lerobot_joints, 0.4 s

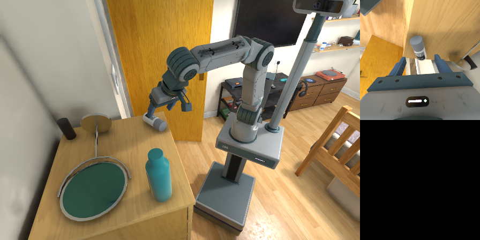R joints 6 15 -19 74 -22 84 -91, 493 -274 98, -6 -47 -88, 93 -36 12, 76. Torso joints 615. Camera 902 44 481, -66 -38 -64, -48 88 -2
{"j1.pos": 6.2, "j2.pos": 14.7, "j3.pos": -19.4, "j4.pos": 73.8, "j5.pos": -21.9, "j6.pos": 84.0, "j7.pos": -91.0, "grip.pos": 69, "t1.pos": 615.0}

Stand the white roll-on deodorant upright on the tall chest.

{"j1.pos": 3.9, "j2.pos": 15.4, "j3.pos": -18.5, "j4.pos": 76.1, "j5.pos": -29.5, "j6.pos": 84.5, "j7.pos": -97.0, "grip.pos": 69, "t1.pos": 615.0}
